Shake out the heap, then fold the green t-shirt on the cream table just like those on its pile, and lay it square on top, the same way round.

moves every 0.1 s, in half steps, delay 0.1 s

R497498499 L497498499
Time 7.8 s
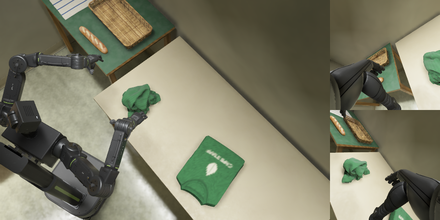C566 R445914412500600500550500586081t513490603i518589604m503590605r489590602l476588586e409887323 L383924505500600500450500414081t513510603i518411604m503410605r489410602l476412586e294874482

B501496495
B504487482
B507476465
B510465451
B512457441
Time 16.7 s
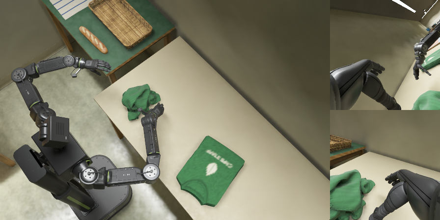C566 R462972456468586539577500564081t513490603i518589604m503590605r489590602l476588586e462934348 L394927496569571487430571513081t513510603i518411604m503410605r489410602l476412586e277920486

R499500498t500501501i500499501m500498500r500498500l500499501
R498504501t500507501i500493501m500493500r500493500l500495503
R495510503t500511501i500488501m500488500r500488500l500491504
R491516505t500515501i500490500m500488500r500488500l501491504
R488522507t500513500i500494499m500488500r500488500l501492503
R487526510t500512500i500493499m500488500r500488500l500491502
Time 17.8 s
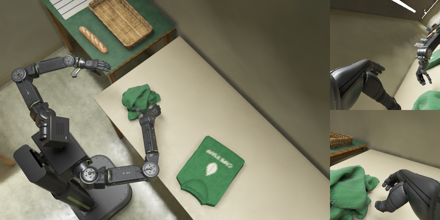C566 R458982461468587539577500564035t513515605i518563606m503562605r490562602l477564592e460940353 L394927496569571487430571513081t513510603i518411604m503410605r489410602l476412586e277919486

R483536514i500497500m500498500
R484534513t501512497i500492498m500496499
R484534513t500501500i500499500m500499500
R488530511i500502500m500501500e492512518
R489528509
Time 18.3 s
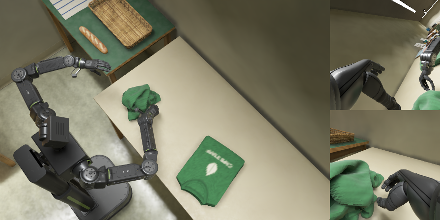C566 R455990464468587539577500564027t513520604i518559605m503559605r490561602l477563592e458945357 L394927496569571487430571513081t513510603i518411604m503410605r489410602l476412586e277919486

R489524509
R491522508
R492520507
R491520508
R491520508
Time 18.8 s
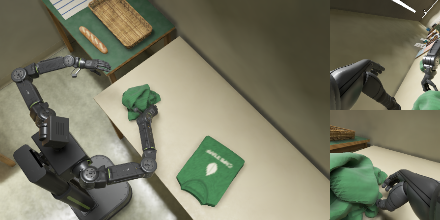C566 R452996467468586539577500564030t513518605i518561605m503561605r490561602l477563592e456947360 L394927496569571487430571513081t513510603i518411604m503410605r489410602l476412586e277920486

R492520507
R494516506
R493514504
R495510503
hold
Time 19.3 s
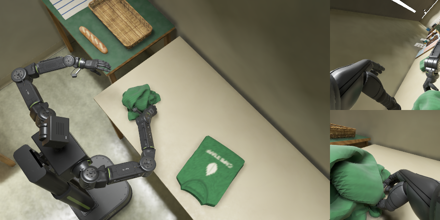C566 R451999469468586539577500564030t513518605i518561605m503561605r490561602l477563592e455950362 L394927496569571487430571513081t513510603i518411604m503410605r489410602l476412586e277920486

R499504498
hold
R499500498
Rt500503500i500497500m500497500r500497500l500497500
Rt500506500i500495500m500495500r500495500l500495500
Rm500495500r500495500l500495500
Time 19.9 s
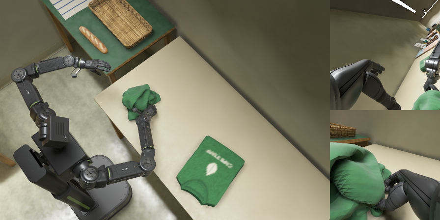C566 R451999469468586539577500564027t513519605i517559605m503559605r490560602l477561592e454950362 L394927496569571487430571513081t513510603i518411604m503410605r489410602l476412586e277920486

Rt500505500i500495500m500495500r500495500l500495500
Rt500505500i500495500m500495500r500495500l500495500
Rt500505500i500495500m500495500r500495500l500495500
Rt500505500i500495500m500495500r500495500l500495500
Rt500505500i500495500m500495500r500495500l500495500
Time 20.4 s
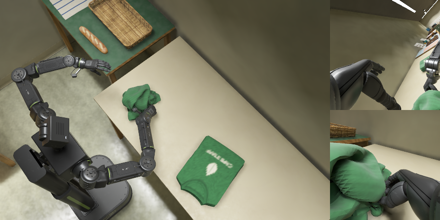C566 R451999469468586539577500564012t513527605i517552605m503551605r490552602l477553592e454950362 L394927496569571487430571513081t513510603i518411604m503410605r489410602l476412586e277920486

Rt500505500i500495500m500495500r500494500l500495500
Rt500506500i500494500m500495500r500494500l500495500
Rt500506500i500494500m500495500r500494500l500495500
Rt500507500i500493499m500494500r500494500l500495500
Rt500509499i500491498m500494500r500494500l501495500
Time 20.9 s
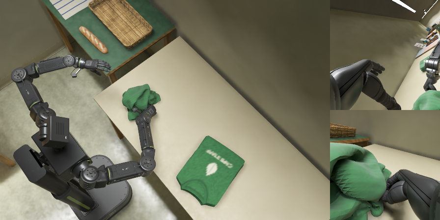C566 R451999469468586539577500564001t512532606i518547607m503544606r489543603l476546592e454950362 L394927496569571487430571513081t513510603i518411604m503410605r489410602l476412586e277920486

Ri500494498m500498499l501495500
Rt503527490i498485494m501492496
Rt506544478i496477489m501487493
Rt509552465i496471483m501484490
Rm501484490
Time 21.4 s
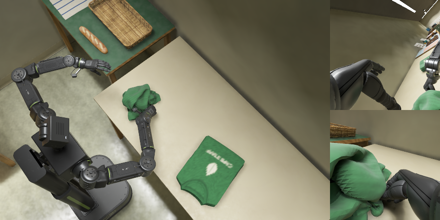C566 R451999469468586539577500564000t512533606i518544606m504543607r489538603l477540592e454950362 L394927496569571487430571513081t513510603i518411604m503410605r489410602l476412586e277920486

hold
hold
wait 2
R504486491
R508474486
R512462480
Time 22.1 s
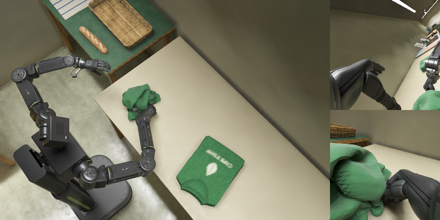C566 R451999468468587539577500564000t512536605i519544606m503542606r489538603l477540592e455949361 L394927496569571487430571513081t513510603i518411604m503410605r489410602l476412586e277920486

R514454476
R515448473500498500500e519466476
R517444472e519464476
R518444471e518464474
R518444471500500500500e516466475
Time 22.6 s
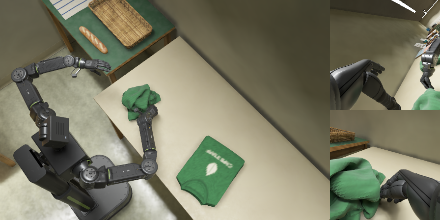C566 R454988463468587539577500564000t512536605i519544606m503542606r489538603l477540592e459943355 L394927496569571487430571513081t513510603i518411604m503410605r489410602l476412586e277919486

R518444471
R517448472
R512454477
R512462480
R507474487
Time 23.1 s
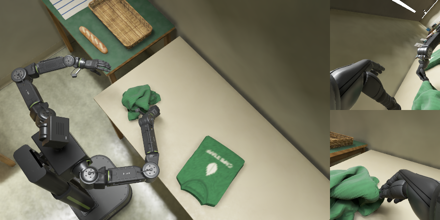C566 R458977458468587539577500564000t512536605i519544606m503542606r489538603l477540592e461937350 L394927496569571487430571513081t513510603i518411604m503410605r489410602l476412586e277920486

hold
hold
hold
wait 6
R500494496503500494500
R498486497506500485500
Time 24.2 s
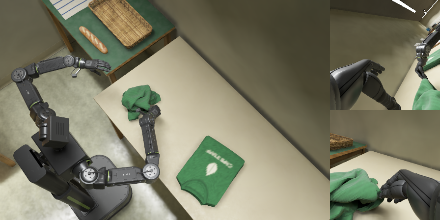C566 R459975457468587539577500564000t512536605i519544606m503542606r489538603l477540592e462936349 L394927496569571487430571513081t513510603i518411604m503410605r489410602l476412586e277920486

R497474495510500481500
R494462494512500480500
R494448494512502480500
R494436494510502481500
R493426492510500481500e506470494
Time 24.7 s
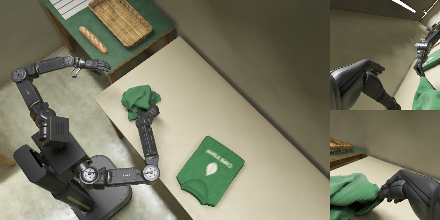C566 R458968457481587545576484563000t512536605i519544606m503542606r489538603l477540592e462935347 L394927496569571487430571513081t513510603i518411604m503410605r489410602l476412586e277920486

R492418493510500481500
R491410491511500478500
R491402491509500479500
R491396491510500481500
R492392493510500481500t509547467e504452503
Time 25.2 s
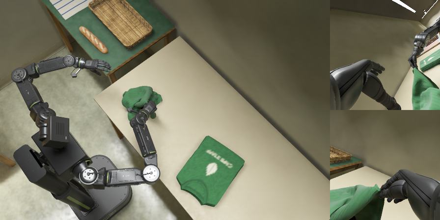C566 R457948456495586551572468561000t512536605i519544606m503542606r489538603l477540592e463927346 L394927496569571487430571513081t513510603i518411604m503410605r489410602l476412586e277920486

R491390491512500480500
R492388491512500480500
R491386491512500480500
R491386491510500481500e498450505
R491388491510500481500e497450506
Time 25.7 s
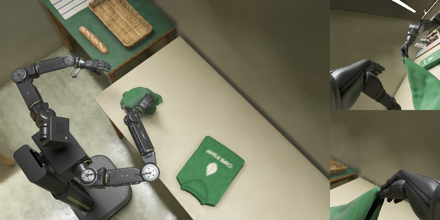C566 R456924455508581558567453558000t512536605i519543606m503542606r489538603l477540592e463917347 L394927496569571487430571513081t513510603i518411604m503410605r489410602l476412586e277920486

R491390491510502481500e495448507
R493396492512502480500e494454506
R493400492512500480500
R493402492511500482500
R493402492510498485500
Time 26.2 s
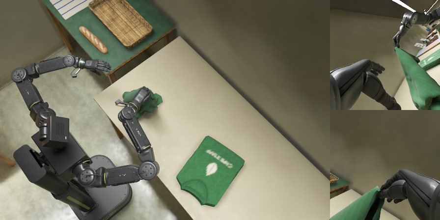C566 R455901454520575563559439554000t512536605i519543606m503542606r489538603l477540592e462906348 L394927496569571487430571513081t513510603i518411604m503410605r489410602l476412586e277920486

R493400492510498485500
R493396492511498487500e489454504
R492390493511498487500
R492384493513498486500
R493382492513498486500
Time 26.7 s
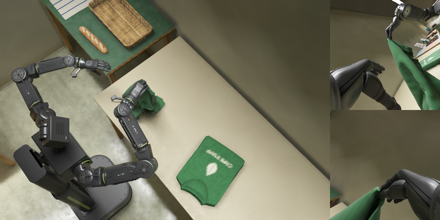C566 R454878453526568569551430550000t512536605i519543606m503542606r489538603l477540592e460896349 L394927496569571487430571513081t513510603i518411604m503410605r489410602l476412586e277920486

R493380492511498487500
R492378491511498487500e477450513
R492376491511498487500e475446512
R492376491513498486500e472448516
R492378493513498486500e470450517
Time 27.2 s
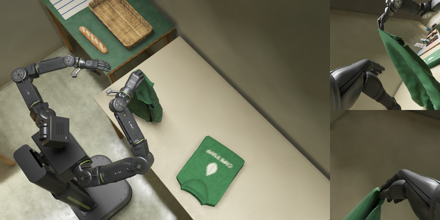C566 R452851453531559574543422545000t512536605i519543606m503542606r489538603l477540592e454885353 L394927496569571487430571513081t513510603i518411604m503410605r489410602l476412586e277919486

R493380492512498484500
R493382492510498485500
R493386492511498487500
R493390492513498486500
R493396492513498486500
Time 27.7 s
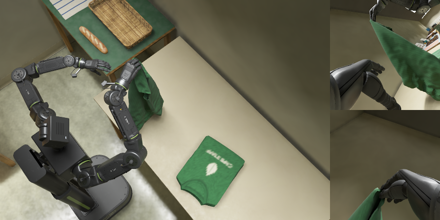C566 R451824452536551579534415540000t512536605i519543606m503542606r489538603l477540592e446874358 L394927496569571487430571513081t513510603i518411604m503410605r489410602l476412586e277919486

R493402492513498486500
R495408491513498486500
R496416493513498486500
R496424493513498486500e463470516
R494434494513498486500i495472484
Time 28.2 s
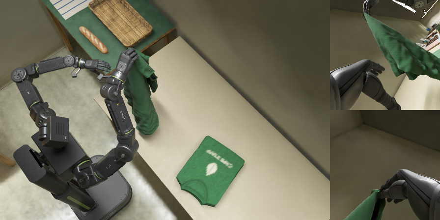C566 R450803452539540583524409533000t512536605i519543606m503542606r489538603l477540592e438866363 L394927496569571487430571513081t513510603i518411604m503410605r489410602l476412586e277919486

R496444493513498486500
R498454492511498487500
R499468494511498487500
R500480496511498487500
R500490496
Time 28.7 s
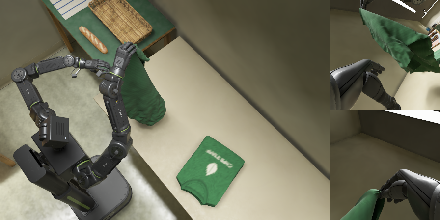C566 R450793452541530586514404526000t511536605i519543606m503542606r489538603l477540592e434864365 L393927496569571487430571513081t513510603i518411604m503410605r489410602l476412586e277920486

hold
hold
hold
R497498495502500499500
hold
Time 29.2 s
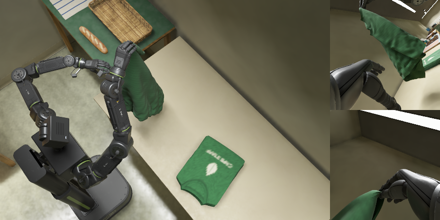C566 R450792452541526587511404524000t511536605i519543606m503542606r489538603l477540592e434864365 L394927496569571487430571513081t513510603i518411604m503410605r489410602l476412586e277919486

hold
hold
hold
hold
hold
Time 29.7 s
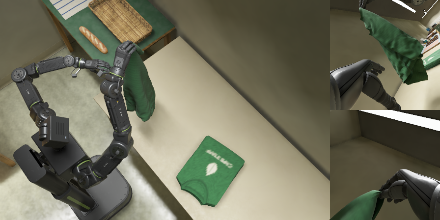C566 R450792452541526587511403524000t511536605i519543606m503542606r489538603l477540592e435864364 L394927496569571487430571513081t513510603i518411604m503410605r489410602l476412586e277920486

hold
hold
hold
hold
hold
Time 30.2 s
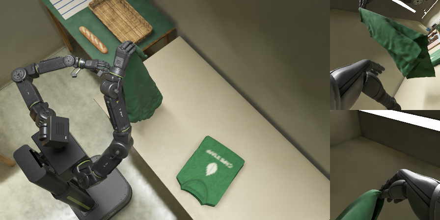C566 R449792452541526587511403524000t511536605i519543606m503542606r489538603l477540592e435864364 L394927496569571487430571513081t513510603i518411604m503410605r489410602l476412586e277920486

hold
hold
hold
hold
hold
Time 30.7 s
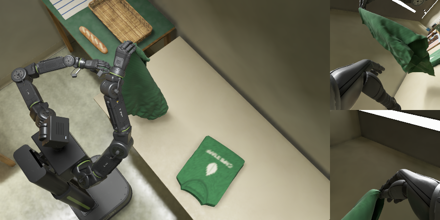C566 R449792452541526587511403524000t511536605i519543606m503542606r489538603l477540592e435864364 L394927496569571487430571513081t513510603i518411604m503410605r489410602l476412586e277920486

hold
hold
hold
hold
hold
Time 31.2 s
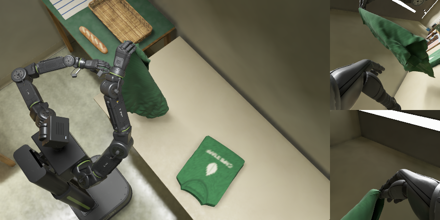C566 R449792452541526587511403524000t511536605i519543606m503542606r489538603l477540592e435864364 L394927496569571487430571513081t513510603i518411604m503410605r489410602l476412586e277919486

hold
hold
hold
hold
hold
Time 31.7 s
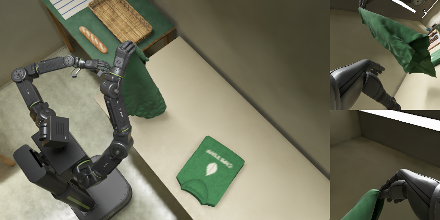C566 R449792452541526587511403524000t511536605i519543606m503542606r489538603l477540592e435864364 L394927496569571487430571513081t513510603i518411604m503410605r489410602l476412586e277920486

hold
hold
hold
hold
hold
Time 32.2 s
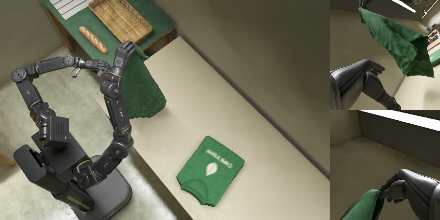C566 R449792452541526587511403524000t511536605i519543606m503542606r489538603l477540592e435864364 L394927496569571487430571513081t513510603i518411604m503410605r489410602l476412586e277920486

hold
hold
hold
hold
hold
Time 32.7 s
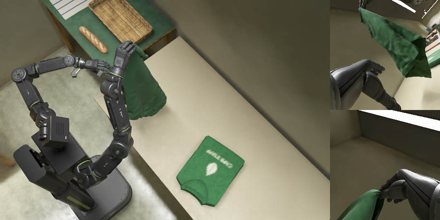C566 R449792452541526587511403524000t511536605i519543606m503542606r489538603l477540592e435864364 L394927496569571487430571513081t513510603i518411604m503410605r489410602l476412586e277919486

hold
hold
hold
hold
hold
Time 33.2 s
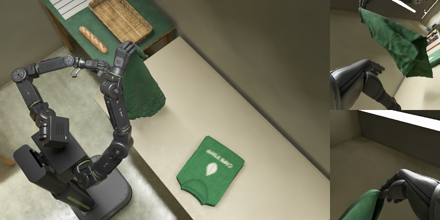C566 R449792452541526587511403524000t511536605i519543606m503542606r489538603l477540592e435864364 L394927496569571487430571513081t513510603i518411604m503410605r489410602l476412586e277919486

hold
hold
hold
hold
hold
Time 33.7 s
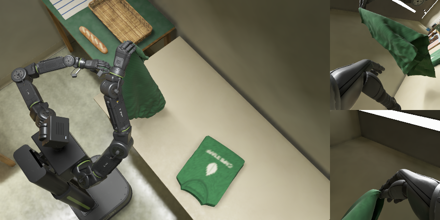C566 R449792452541526587511403524000t511536605i519543606m503542606r489538603l477540592e435864364 L394927496569571487430571513081t513510603i518411604m503410605r489410602l476412586e277920486

hold
hold
hold
hold
hold
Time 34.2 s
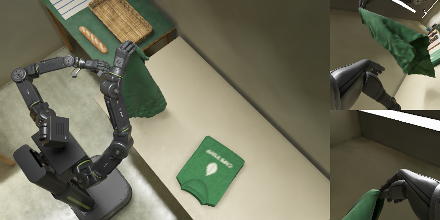C566 R449792452541526587511403524000t511536605i519543606m503542606r489538603l477540592e435864364 L394927496569571487430571513081t513510603i518411604m503410605r489410602l476412586e277920486

hold
hold
hold
hold
hold
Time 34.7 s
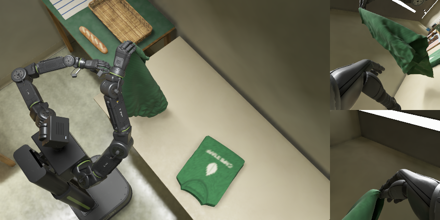C566 R449792452541526587511403524000t511536605i519543606m503542606r489538603l477540592e435864364 L394927496569571487430571513081t513510603i518411604m503410605r489410602l476412586e277919486

hold
hold
hold
hold
hold
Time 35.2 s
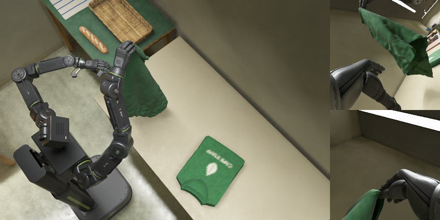C566 R449792452541526587511403524000t511536605i519543606m503542606r489538603l477540592e435864364 L394927496569571487430571513081t513510603i518411604m503410605r489410602l476412586e277920486

hold
hold
hold
hold
hold
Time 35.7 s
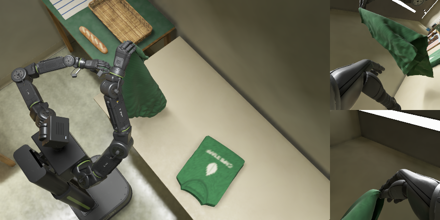C566 R449792452541526587511403524000t511536605i519543606m503542606r489538603l477540592e435864364 L394927496569571487430571513081t513510603i518411604m503410605r489410602l476412586e277920486

hold
hold
hold
hold
hold
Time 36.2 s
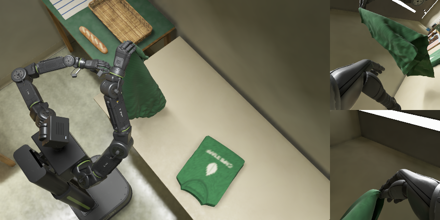C566 R449792452541526587511403524000t511536605i519543606m503542606r489538603l477540592e435864364 L394927496569571487430571513081t513510603i518411604m503410605r489410602l476412586e277920486

hold
hold
hold
hold
hold
hold
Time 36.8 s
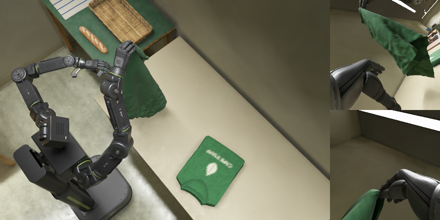C566 R449792452541526587511403524000t511536605i519543606m503542606r489538603l477540592e435864364 L394927496569571487430571513081t513510603i518411604m503410605r489410602l476412586e277919486

hold
hold
hold
hold
hold
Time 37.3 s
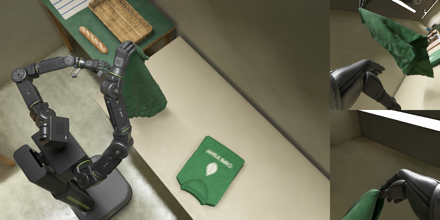C566 R449792452541526587511403524000t511536605i519543606m503542606r489538603l477540592e435864364 L394927496569571487430571513081t513510603i518411604m503410605r489410602l476412586e277919486

hold
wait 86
R500500496500494500500 L501496497490502503500t500496501i500505501m500505500r500505500l500503502
R499502494500486500500 L503494498483502507500
R499504494500482500500 L508490498478504510500i500506501m500505500r500505500l500503502
R498506492500480500500 L509488500475504509500t500495500i500504500m500505500r500505500l500504502
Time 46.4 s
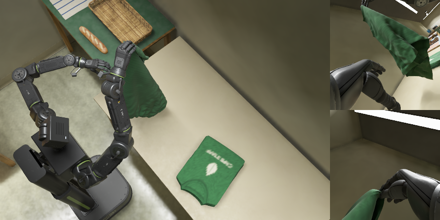C566 R449792452535526590509404525000t511536605i519543606m503542606r489538603l477540592e436865364 L394926496567572480428569508078t513507604i518417605m503415605r490415602l476415587e279921487

R496506493502480499500 L511488499475504509500t500487502i500506501m500503500
R493506492502480499500 L508488498475504509500t500498500i500501500r500502500l500501500
R492506493500480500500 L508488498475504509500t500491501i500505500m500503500r500501500l500501500
R492506493501480502500 L510486497474504510500t501480500i500511501m500507500
R493508492501480502500 L511486499475504512500t500498500i500501500m500502500
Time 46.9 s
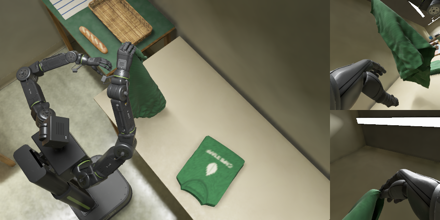C566 R447794451522526594505403526000t511536605i519543606m503542606r489538603l477540592e439868364 L396924496560571464423564497057t513493606i518425606m503421605r490419602l476419589e284923490

R494510494500480500500 L512486498476504511500t500509499i500494499m500498500l501502501
R493510492500480500500 L512486498476504511500
R492510493500480500500 L512486498475504509500
R489508492502480499500 L512484498475504509500
R490508494502480499500 L512484498475504509500
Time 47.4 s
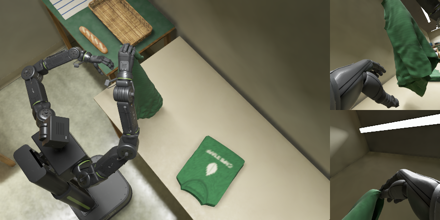C566 R446796451507526596502403526000t511536605i519543606m503542606r489538603l477540592e442872365 L399921496553567449418556488069t513501605i518419605m503419605r490419602l477420590e290925493

R490510494500480500500 L514484497475504509500l500499500
R492510493500478500500 L514486497475504509500
R492512493500480500500 L514484497475502509500l499499500
R492510493500480500500 L512484498475504509500
R490510494500480500500 L512484498475504509500l500499500
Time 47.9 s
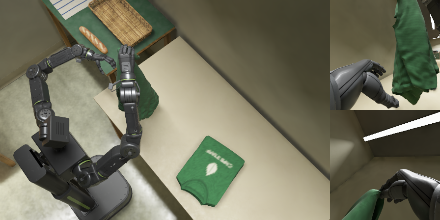C566 R443799451493526596498404526000t511536605i519543606m503542607r489538603l477540592e443875368 L402917496547560435414547481070t513501605i518419605m503419605r490419602l477419589e296926495

R490510494500480500500 L511484496475504512500
R490510494501480502500 L513486495475504512500
R490512494501480502500 L514484497475504509500
R492510493502478499500 L514486497475504509500
R492510493502478499500 L514486497475504509500
